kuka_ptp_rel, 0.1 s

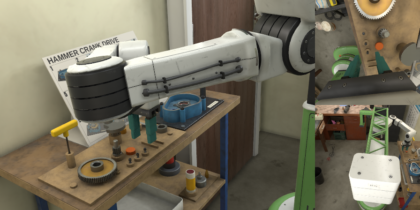R joints 19 87 98 118 -84 -84 36, 405 -356 931, -1 0 -100, 11 -99 -1, 46. Torso joints 412. Base. Camera 983 283 1376, -65 -65 -38, -68 73 -7

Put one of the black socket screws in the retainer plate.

PTP_REL {A1 0.02, A2 -0.32, A3 0.52, A4 -0.14, A5 0.51, A6 0.33, A7 0.04}
GRIP(21.6)
